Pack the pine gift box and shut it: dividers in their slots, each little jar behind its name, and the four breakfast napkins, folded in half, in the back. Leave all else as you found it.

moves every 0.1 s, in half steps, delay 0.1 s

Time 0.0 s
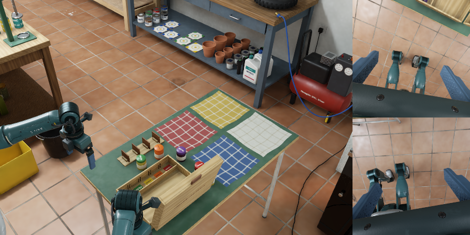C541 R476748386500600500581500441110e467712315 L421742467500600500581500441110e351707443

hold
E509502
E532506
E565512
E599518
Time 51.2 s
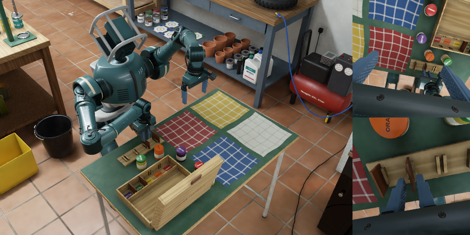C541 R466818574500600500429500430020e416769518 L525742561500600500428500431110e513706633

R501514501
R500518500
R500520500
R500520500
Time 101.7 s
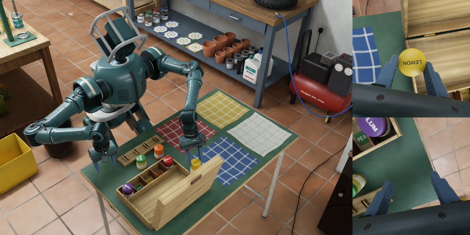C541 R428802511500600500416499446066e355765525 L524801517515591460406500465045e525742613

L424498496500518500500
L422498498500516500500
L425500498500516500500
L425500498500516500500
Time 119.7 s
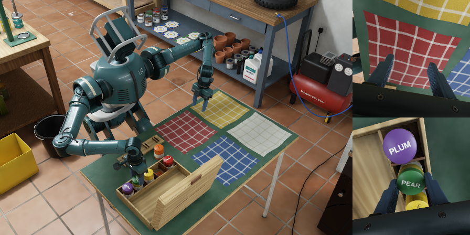C541 R463817506500600500430500571045e388770515 L535807622485598486569500428060e545751706

R500510500
R500510500
R500500500
hold
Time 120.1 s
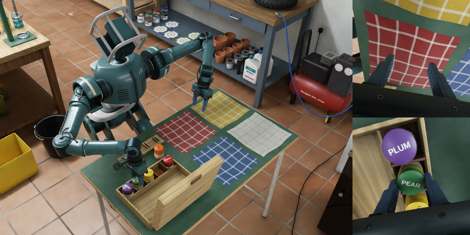C541 R463818506500600500430500571045e387771515 L535807622485598486569500428060e545751706

hold
hold
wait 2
R500500500500500500519
hold
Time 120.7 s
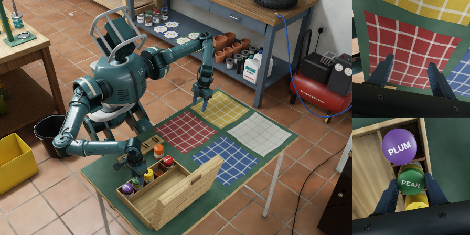C541 R463818506500600500430500571045e388771515 L535807622485598486569500428060e545751706

hold
hold
hold
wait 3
R500494500
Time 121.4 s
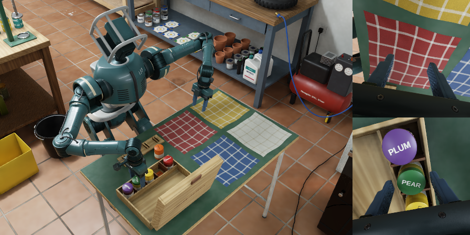C541 R463818506500600500430500571064e388771515 L535807622485598486569500428060e545751706

R500486500
R500470500
R502460504
R508454518
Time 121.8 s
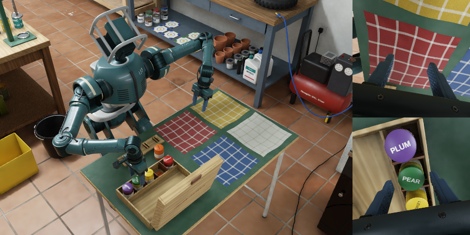C541 R463813506500600500430500571064e388770515 L535807622485598486569500428060e545751706

R517458535
R523474555
R527490567
R530498573
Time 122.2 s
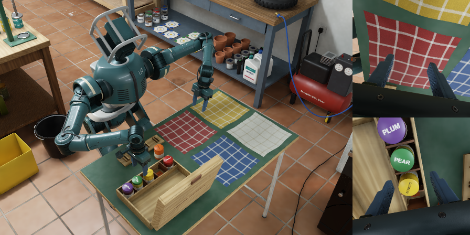C541 R466807515500600500430500571064e391767514 L535807622485598486569500428060e545751706

R532500574
R530500573
R530500573
R530500573
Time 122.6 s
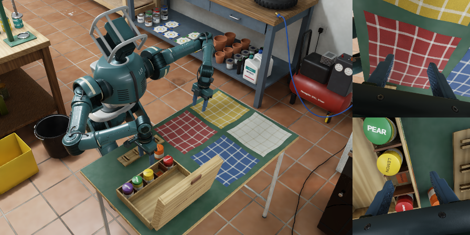C541 R472806530500600499430501571064e399767515 L535807622485598486569500428060e545751706

R530500573
R530500573
R530500573
R530500573
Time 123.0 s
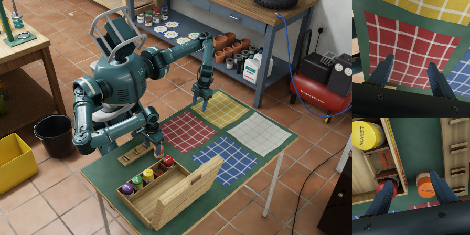C541 R479806546500600499430501571064e409768516 L535807622485598486569500428060e545751706

R527504564
R520516549
R511528529501498501500e519508507
R505528513
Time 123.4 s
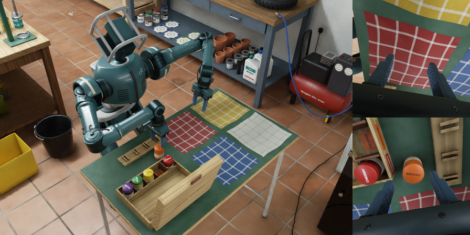C541 R484809558500600499430501571064e420768519 L535807622485598486569500428060e545751706

R503520503500500500500
R500510500
hold
hold
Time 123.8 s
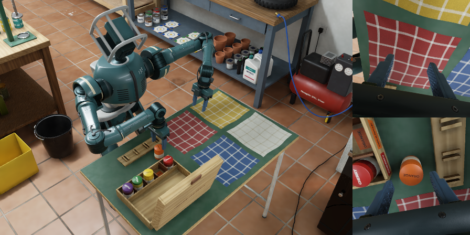C541 R484812558500600499430500571064e421770519 L535807622485598486569500428060e545751706

R500500500
hold
R500502500
R500506500
R500510500
R500516500
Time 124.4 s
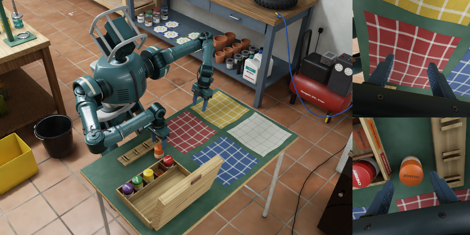C541 R484813558500600499430500571064e420770519 L535807622485598486569500428060e545751706

R500520500
R501522499501500499500
R501520499
R500518500
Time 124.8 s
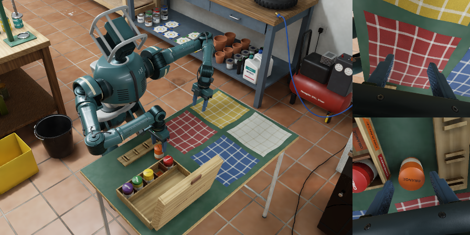C541 R484817558500600500430500571064e420772519 L535807622485598486569500428060e545751706

R500514500
R500508500
hold
hold
